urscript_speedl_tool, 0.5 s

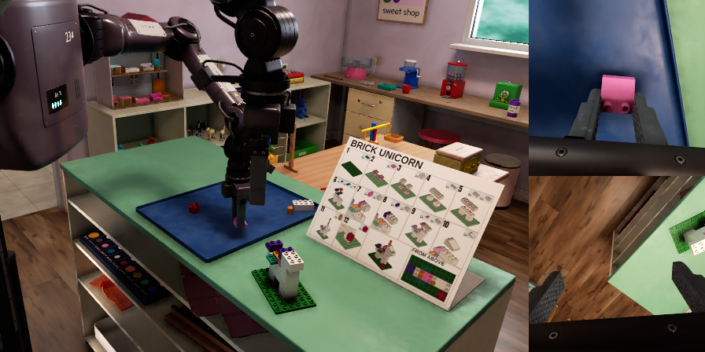R 5 267 630, 0 100 0, 4 0 100, 110. L -43 599 1122, 0 100 0, 35 0 -94, 30. Base. Camera 644, 2 38 92, 100 -5 0

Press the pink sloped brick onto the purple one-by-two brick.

speedl(in_tool([-0.001, -0.001, 0.001, 0.00, 0.00, 0.00]), a=5) # right
rq_move(0) # right
speedl(in_tool([0.009, 0.124, -0.073, 0.01, 0.01, -0.69]), a=5) # left
rq_move(254) # left
set_base([0.000, 0.000, 0.000])
